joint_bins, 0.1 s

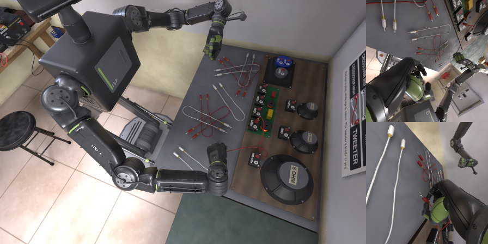R joints 57 23 -47 53 101 -85 -124, 566 -104 34, 32 40 -86, -65 75 11, 1, tips 17 35 106, 19 56 108, 7 45 63, -10 43 56, -22 42 51. L joints 19 56 1 100 117 -97 106, 396 258 222, -10 -99 9, -12 10 99, 11, tips 17 -28 106, 17 -65 108, 6 -44 74, -10 -40 66, -21 -39 59. Torso joints 356. Base. Camera 567 -364 807, -24 40 -88, 93 36 -9

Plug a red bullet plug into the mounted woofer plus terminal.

128 128 125 129 123 129 124 0 128 128 128 128 128 128 128 127 129 128 128 128 128 128 129 128 128 128 128 128 128 128 30 128 128 128 128 128 128 128 128 128 128 128 128 128 128 128 128 128 128 128
